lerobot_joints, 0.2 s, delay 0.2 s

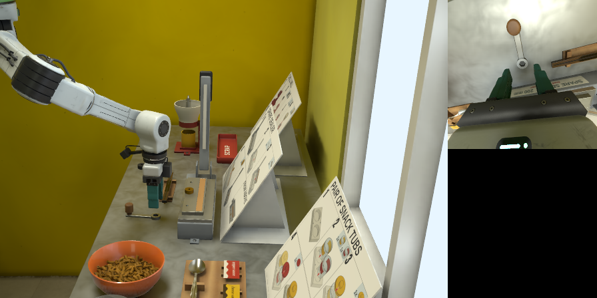R joints 96 88 -123 111 75 -60 63, 618 -373 61, 0 0 -100, 68 73 0, 47. Torso joints 469. Base. Camera -92 -1597 790, 57 73 -38, 79 -61 2
{"j1.pos": 96.5, "j2.pos": 87.9, "j3.pos": -123.0, "j4.pos": 111.2, "j5.pos": 74.5, "j6.pos": -60.3, "j7.pos": 62.5, "grip.pos": 50, "t1.pos": 468.9, "forward.pos": 0.0, "left.pos": 0.0, "turn_left.pos": 0.0}

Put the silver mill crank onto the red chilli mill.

{"j1.pos": 95.1, "j2.pos": 84.4, "j3.pos": -126.3, "j4.pos": 107.4, "j5.pos": 71.4, "j6.pos": -57.8, "j7.pos": 62.6, "grip.pos": 50, "t1.pos": 468.3, "forward.pos": 0.0, "left.pos": 0.0, "turn_left.pos": 0.0}
